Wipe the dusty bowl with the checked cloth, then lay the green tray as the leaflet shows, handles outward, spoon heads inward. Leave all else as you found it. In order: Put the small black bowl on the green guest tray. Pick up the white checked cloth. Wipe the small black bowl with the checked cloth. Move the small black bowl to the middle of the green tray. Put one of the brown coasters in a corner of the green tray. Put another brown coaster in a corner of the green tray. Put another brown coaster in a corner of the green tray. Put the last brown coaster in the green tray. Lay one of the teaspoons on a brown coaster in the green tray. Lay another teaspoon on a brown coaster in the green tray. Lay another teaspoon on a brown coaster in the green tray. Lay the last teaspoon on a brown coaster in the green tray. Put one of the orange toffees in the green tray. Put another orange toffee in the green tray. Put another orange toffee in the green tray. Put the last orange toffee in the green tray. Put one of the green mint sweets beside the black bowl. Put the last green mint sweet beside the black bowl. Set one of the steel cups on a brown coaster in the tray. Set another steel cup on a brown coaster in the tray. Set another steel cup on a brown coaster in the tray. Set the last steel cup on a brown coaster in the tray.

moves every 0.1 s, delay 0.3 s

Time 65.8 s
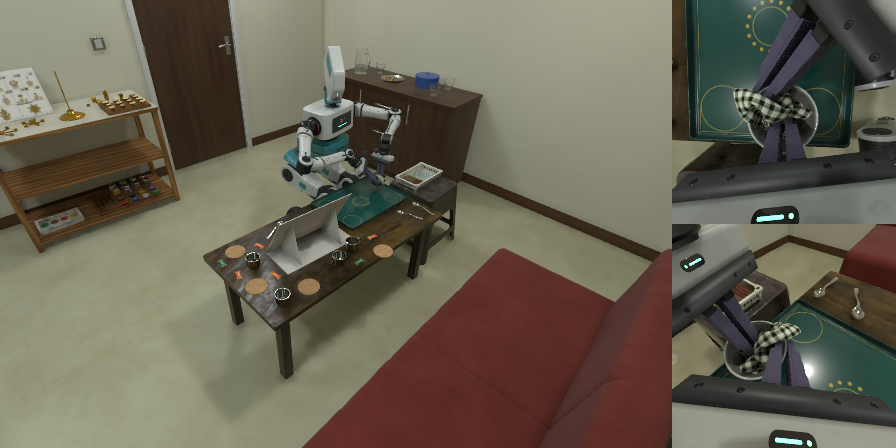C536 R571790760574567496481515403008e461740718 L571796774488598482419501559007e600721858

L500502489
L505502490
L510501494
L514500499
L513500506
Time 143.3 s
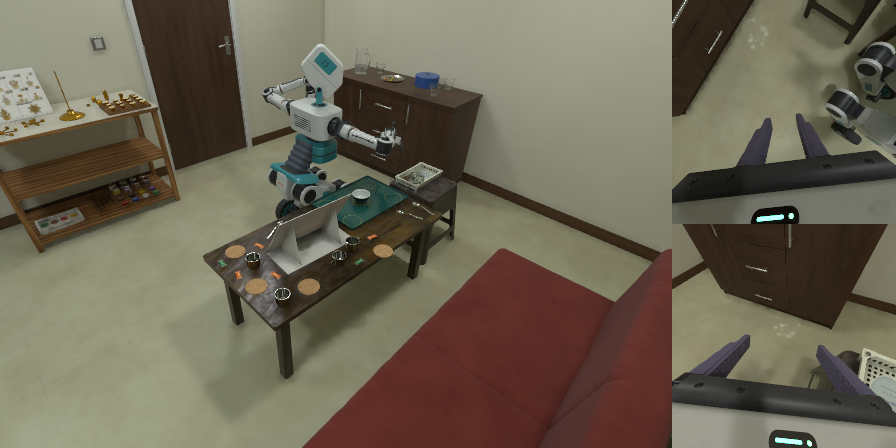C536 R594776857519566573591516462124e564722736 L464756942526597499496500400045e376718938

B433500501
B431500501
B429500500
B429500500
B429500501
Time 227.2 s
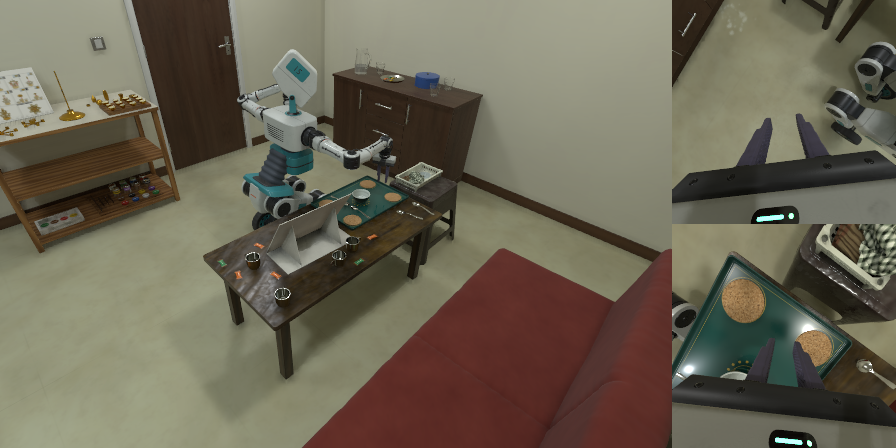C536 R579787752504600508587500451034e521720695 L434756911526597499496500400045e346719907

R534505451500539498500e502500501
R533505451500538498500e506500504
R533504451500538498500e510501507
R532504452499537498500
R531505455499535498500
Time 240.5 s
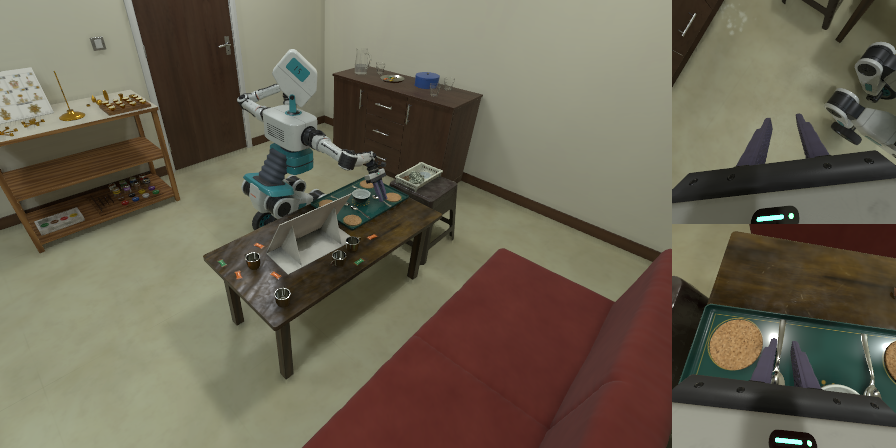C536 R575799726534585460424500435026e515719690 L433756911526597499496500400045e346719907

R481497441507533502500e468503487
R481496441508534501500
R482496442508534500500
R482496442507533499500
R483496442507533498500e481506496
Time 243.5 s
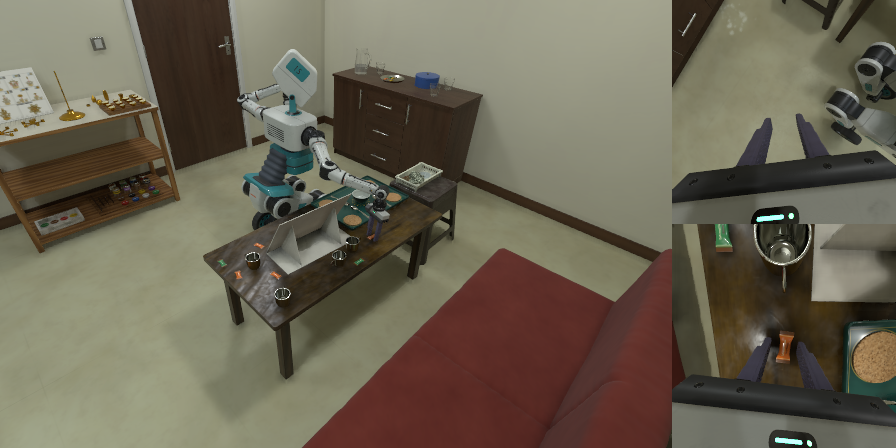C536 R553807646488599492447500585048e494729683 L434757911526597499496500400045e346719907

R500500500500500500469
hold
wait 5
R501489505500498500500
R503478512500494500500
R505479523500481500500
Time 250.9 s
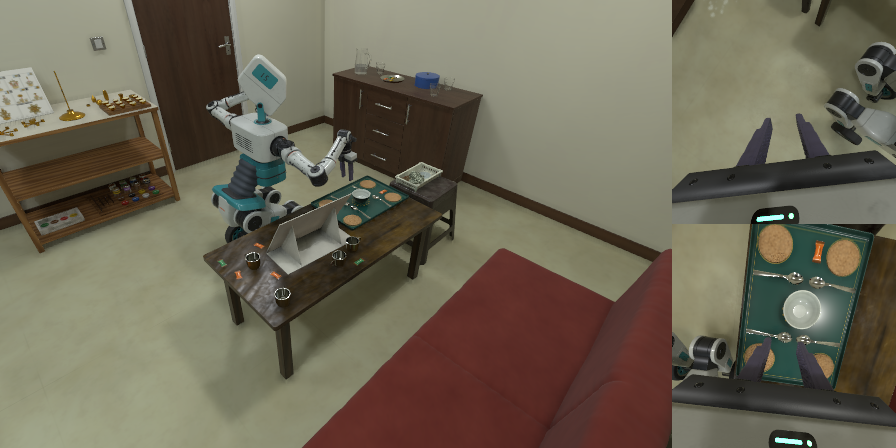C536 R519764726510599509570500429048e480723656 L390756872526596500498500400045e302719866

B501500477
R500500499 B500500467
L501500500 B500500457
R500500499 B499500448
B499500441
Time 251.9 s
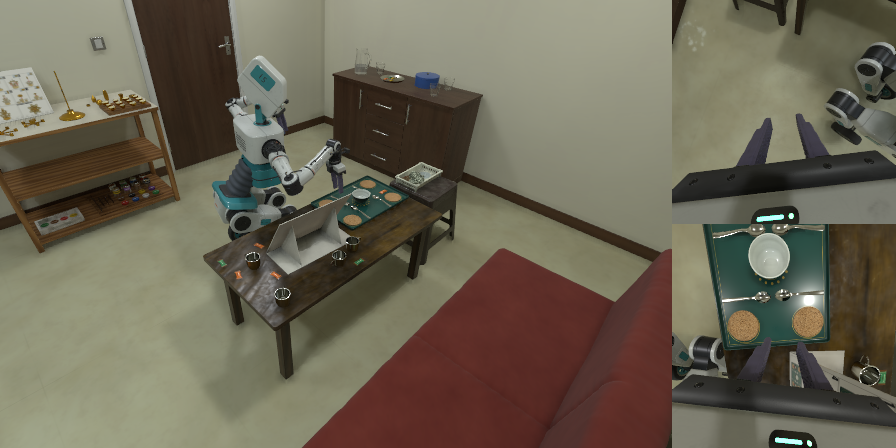C536 R502764683512599506544500410048e446723632 L427756865524597491466500406045e339718886

B500500423
B500500425
B500500428
B500500433
B500500439
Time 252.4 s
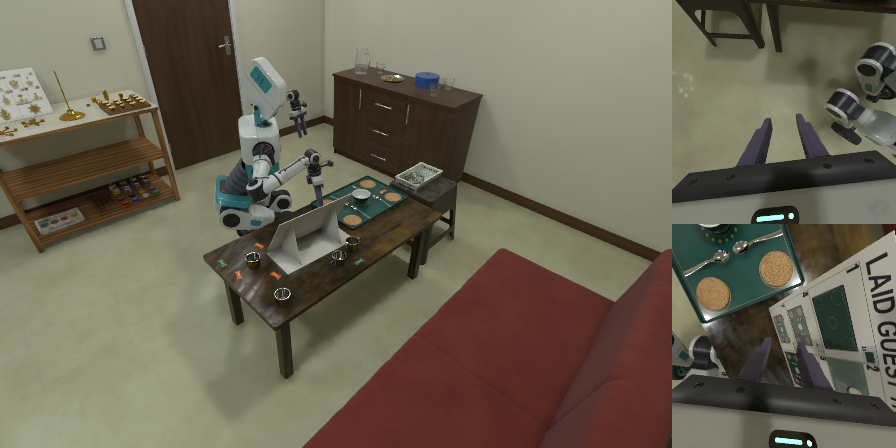C536 R475764652514599502515500401048e407723620 L458757847520597484440500420045e380718894

R501500500 B500500446
L499500500 B500500455
B500500464
R500500501 B500500473
L500500501 B500500483
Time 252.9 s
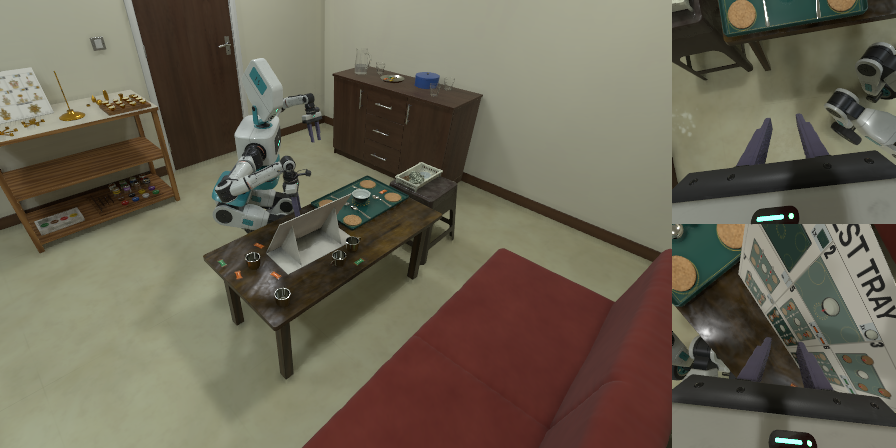C536 R454764637514599499496500400048e376723619 L474757831517597481425500434045e411718891

R501500501
hold
hold
hold
R481515494500507502500
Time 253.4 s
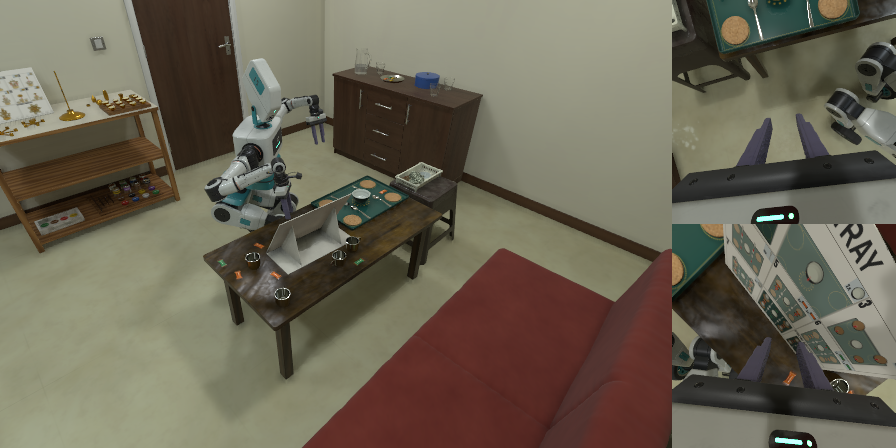C536 R447764633514599498490500400048e369723619 L478757827516597480422500438045e418718890

R462531488501513504500
R455536485501515504500
R456534486501516505500e458505521
R459532487502515505500e466505520
R462530489502513504500e469502521
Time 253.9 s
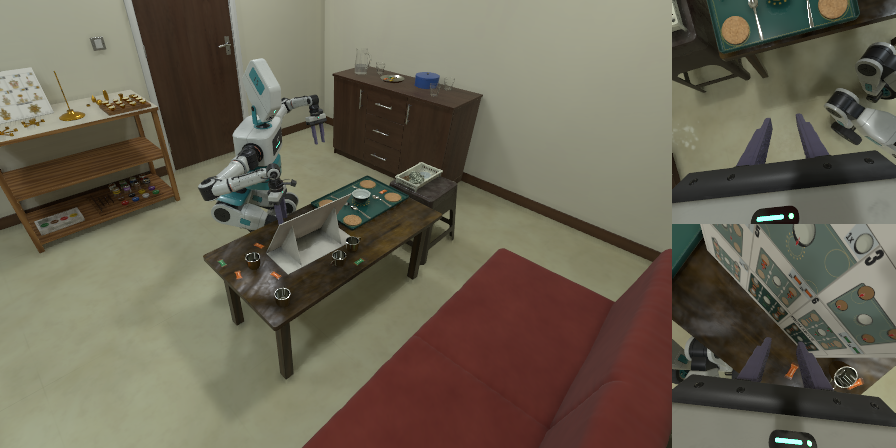C536 R432777628508600497471500404048e355724625 L478757826516597479422500438045e418719890

R467525491501511504500e475502518
R475519493501509503500
R484513495501506502500
R491507497500503501500
R495504499
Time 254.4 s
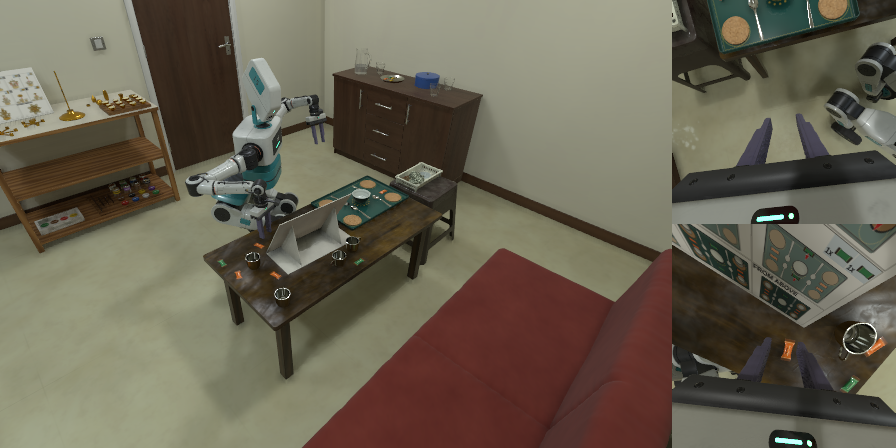C536 R414791624501600500451500413048e340725635 L478757827516597479422500438045e418718890

hold
hold
hold
R493512502500501500500
R487524504
R487527504e488504511
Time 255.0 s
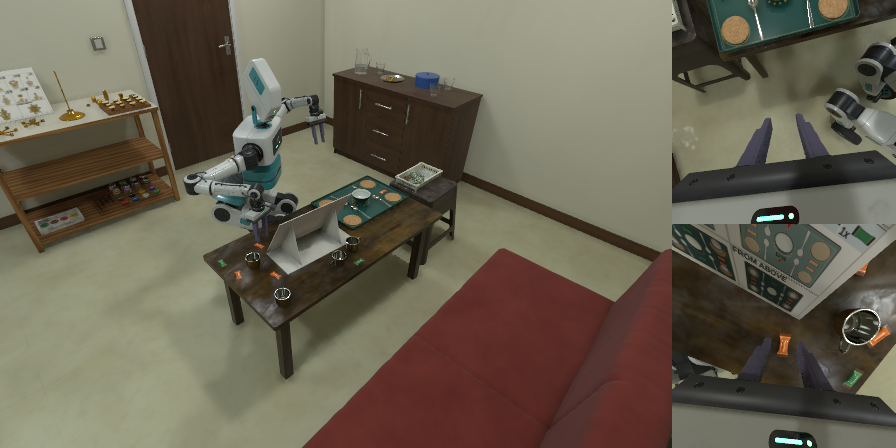C536 R412793623500600500450500413048e338725637 L478757827516597479422500438045e418718890

R490524503
R494520502
R497516501
R499509500
hold
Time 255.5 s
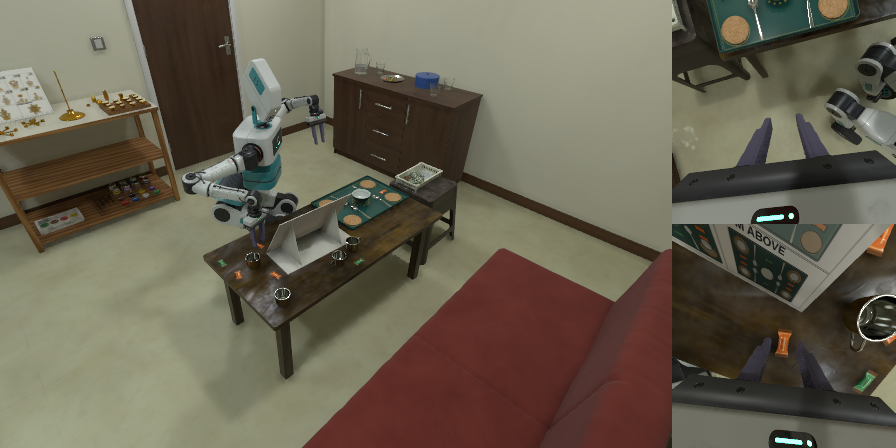C536 R407804625500600500449500414048e334726641 L478757826516597479422500438045e418719890

R500500500
R500500500500500500460
R500500500500500500460
R500500500500500500460
hold
R500500500500500500460
R500500500500500500476
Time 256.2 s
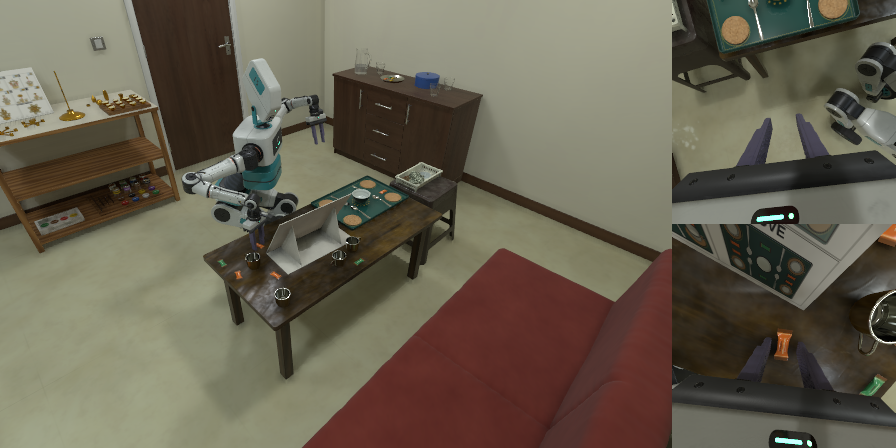C536 R406808625500600500449500414046e334726641 L478757826516597479422500438045e418719890

hold
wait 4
R506489502
R514479505500498500500
R527480510500492500500e521500481
R539486516500486500500e534503472
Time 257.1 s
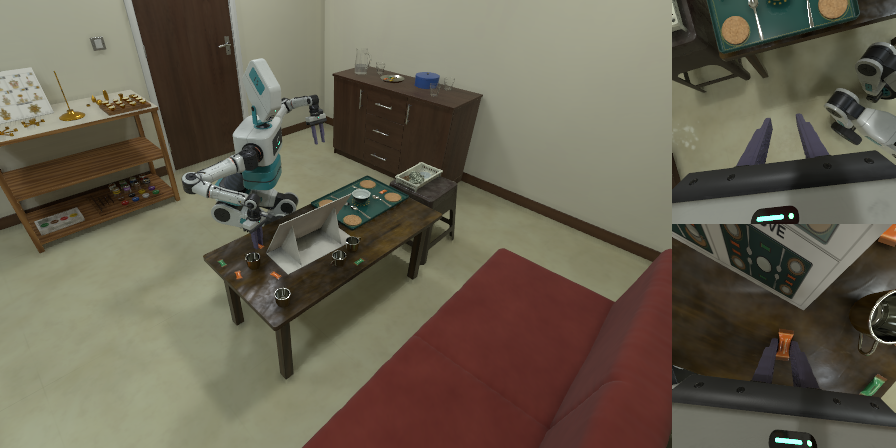C536 R407806625500600500449500414024e335725640 L478757826516597480422500438045e418719890

R547491523500484500500e546502467
R551495529500483500500
R550496535501483500500
R547497539501484499500
R545496541501483499500
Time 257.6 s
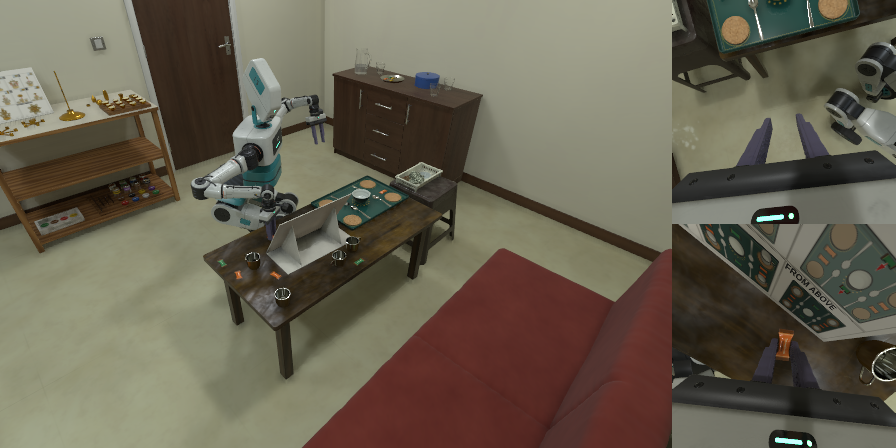C536 R429799635500600499472499404024e355725625 L478757826516597480422500438045e418718890

R544496542501483499500
R546496541500483499500
R547496539500482500500
R549496537501482500500
R550496536501483499500e561491516
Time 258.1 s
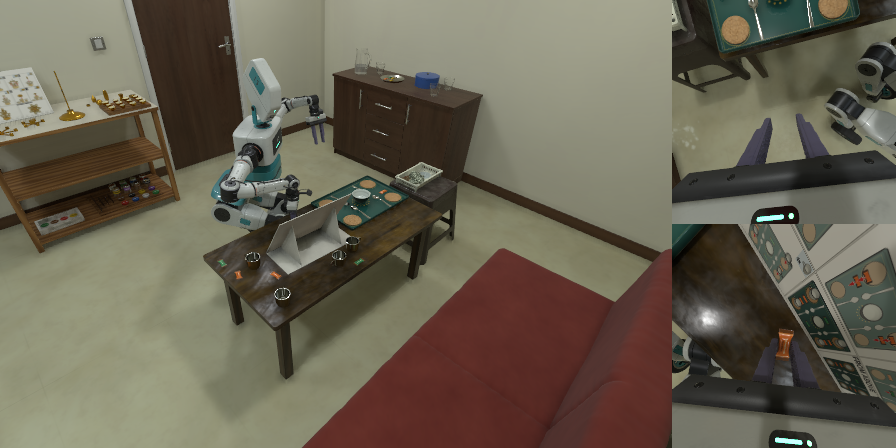C536 R455797657500600499504499400024e393720616 L478757826516597480422500438045e418718890

R550495535500483499500
R550495535500483499500
R550496535501483499500
R550496534501483499500
R549496534500483499500
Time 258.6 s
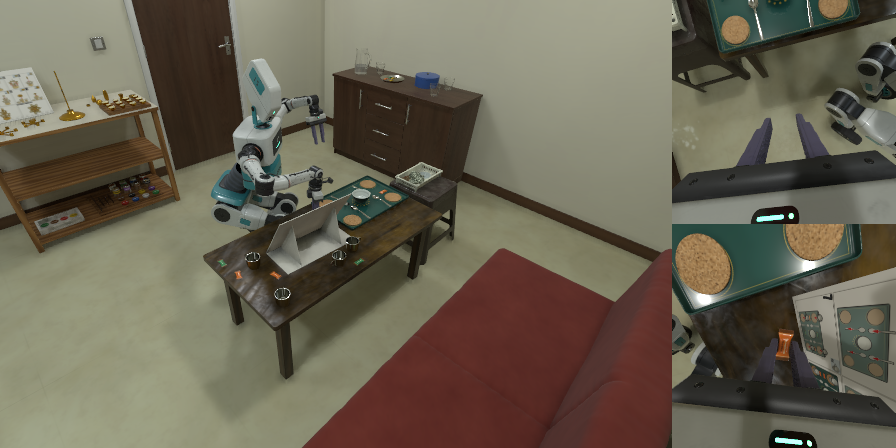C536 R483794677499600500537500407024e429716626 L478756827516597480422500438045e418719890

R546497532500484498500e538498538
R539497526500487498500e528497533
R531497520500490498500
R522498513500493499500
R513498508500495499500
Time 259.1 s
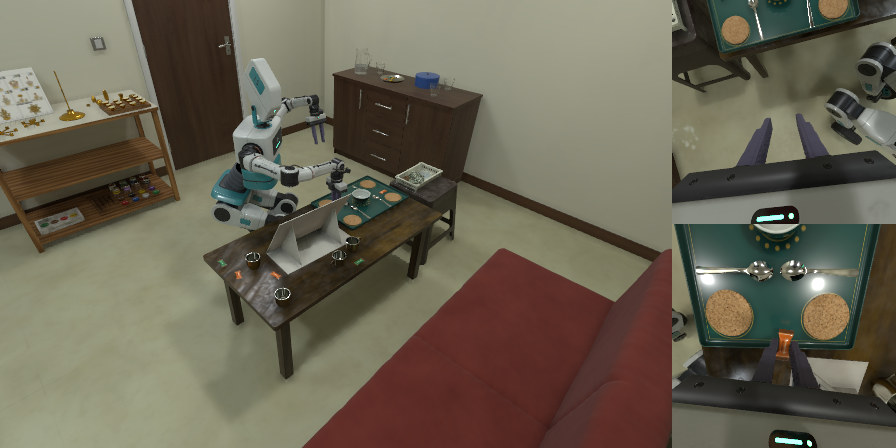C536 R510792695499600500564500423024e452716646 L478757827516597480422500438045e418718890

R505500503
hold
R500500499
hold
R500503500
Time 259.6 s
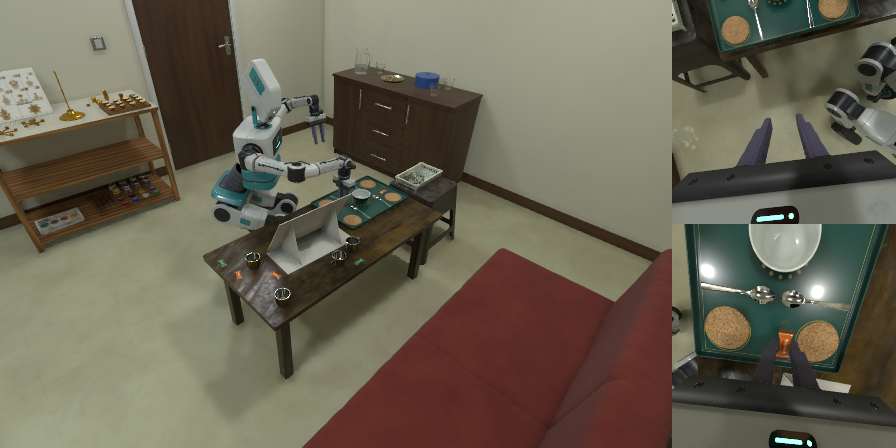C536 R515792699500600500569500427024e456716652 L478757826516597479422500438045e418719890

R500518499
R499534498
R499536498
R500527499
R500514500
R499504500500500500510
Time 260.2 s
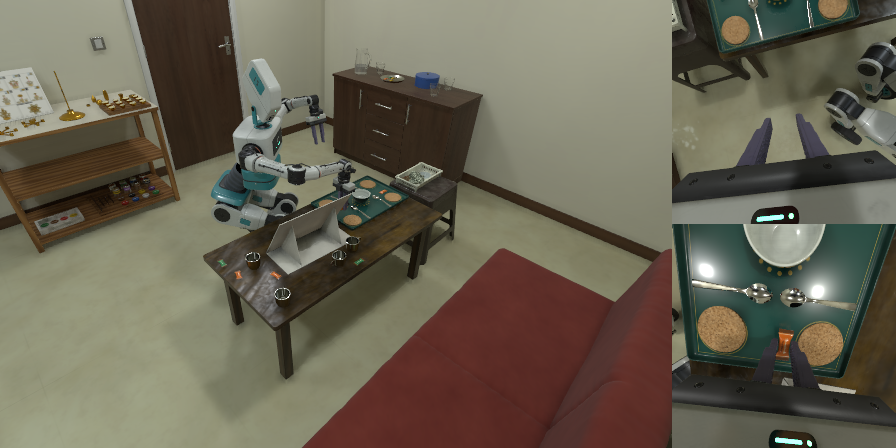C536 R514803698500600500569500427024e457722652 L478757826516597479422500438045e418719890

R499500500500500500507
hold
hold
hold
hold
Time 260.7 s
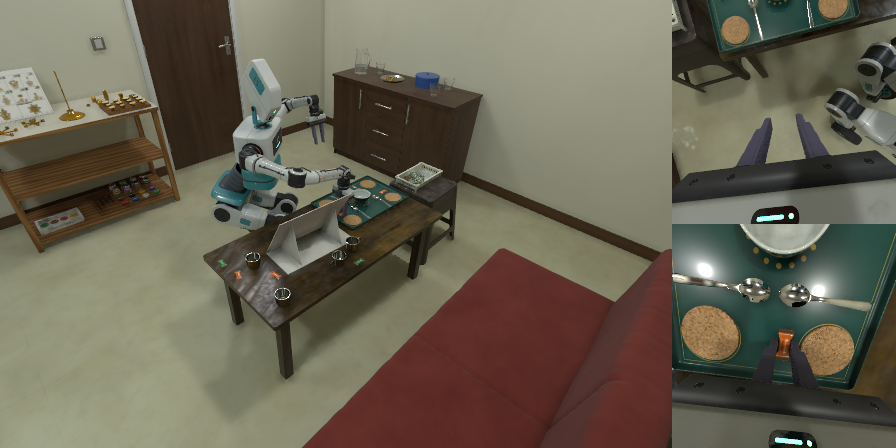C536 R514807698500600500569500427034e457724652 L478757826516597479422500438045e418719890

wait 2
R500483500e499489498
R498464499e497479495 Le500499500
R491453496501500500500e491477487
R481452493501499500540e485476481
R471451489502499499540
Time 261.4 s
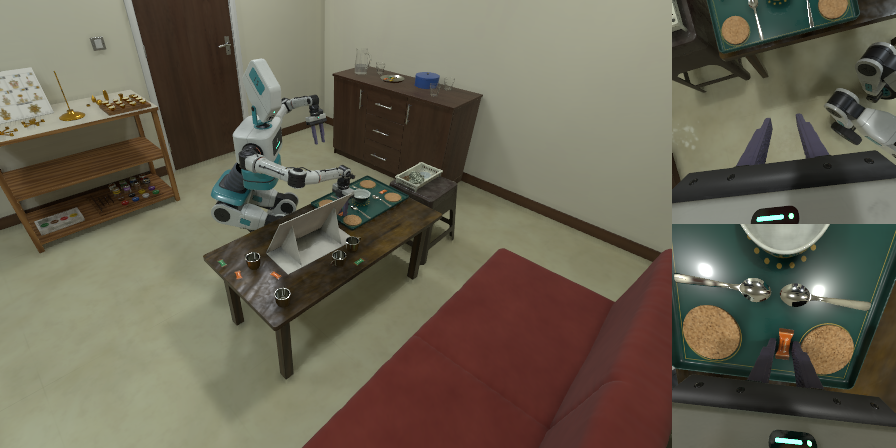C536 R514801698500600500569500427031e456719651 L478756826516597479422500438045e418718890

R462453485502499499540
R458455481502498499540
R458460476502498499532
R462467466502498499500
R465473457502498499500e451498469
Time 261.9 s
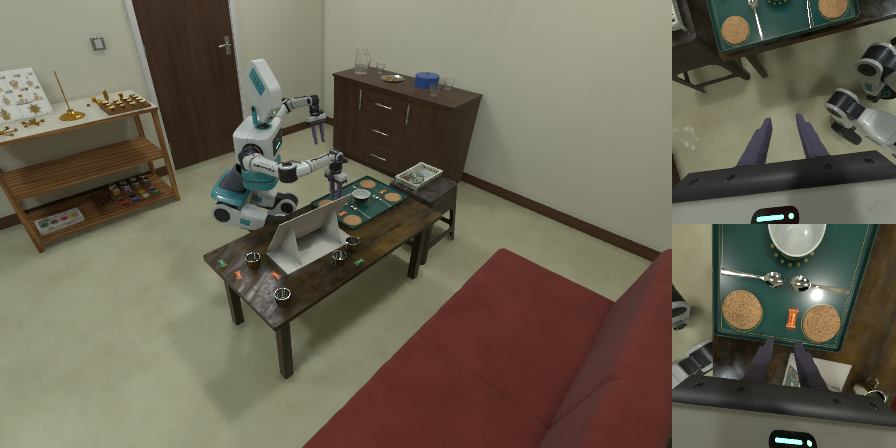C536 R497773691504600503570499429071e441708636 L478756826516597479422500438045e418719890

R466479450503498499500
R466483447503498499500
R464485447502498499500
R461486449501498499500
R460489449501498499500
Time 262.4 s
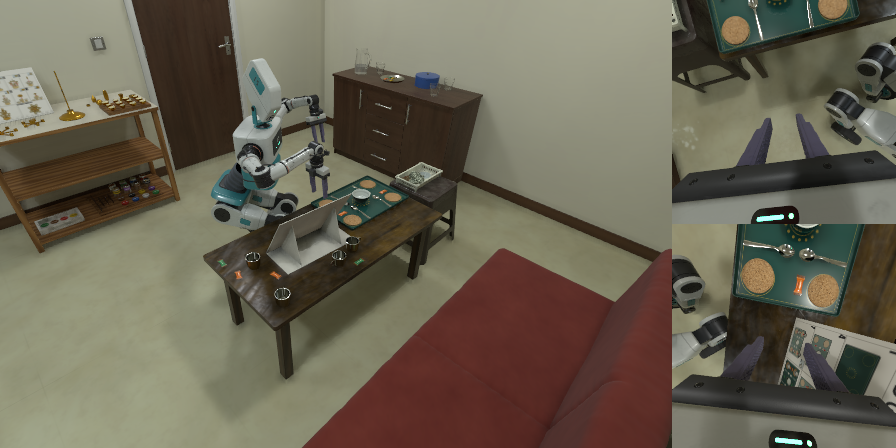C536 R479759670508599508572500431082e412710620 L478757826516597479422500438045e418719890

R459494449502498500500
R459497448502499500500
R459500448501499500500
R457502448501499500500e460522508
R456502449501498499500e460517510
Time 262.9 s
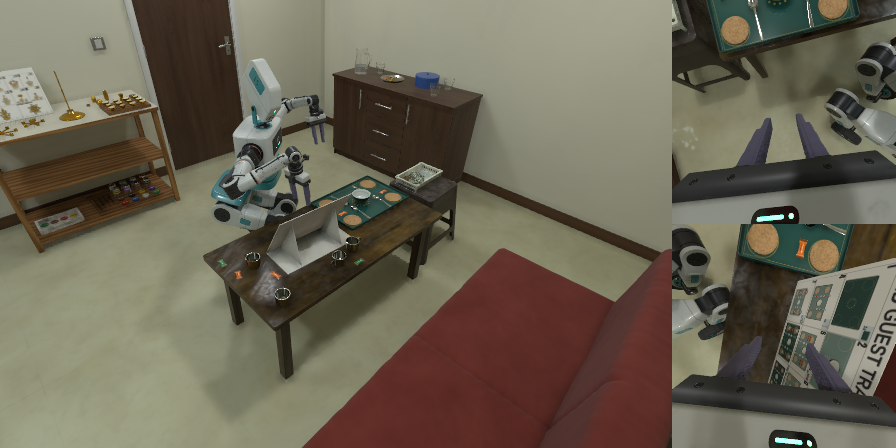C536 R457753643511599512575500434082e382720616 L478757826516597479422500438045e418719890

R456503451501498499500e459503512
R454503452500499500500e462493513
R454503453501499500500e464485514
R458506454501499499500e468479514
R472514456500499499500e482476510
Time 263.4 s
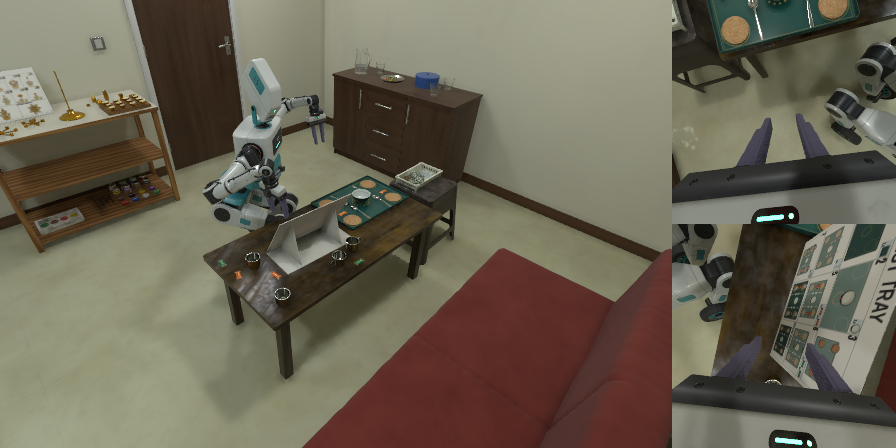C536 R433754616513598516576500436082e359725623 L478757827516597479422500438045e418719890

R489524458500499499500e498477502
R508537461501499499500e513489494
R523544464500499499500
R530548467500499499500
R531548470500499499500
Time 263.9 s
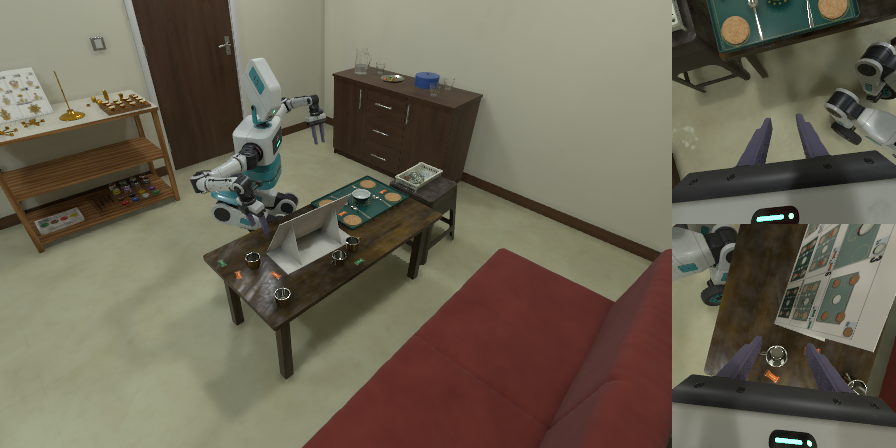C536 R418762593515597519578501437082e354716626 L478757827516597479422500438045e418719890

R527542475500499499500
R521534481
R515524487499500499500
R509515491
R504507495
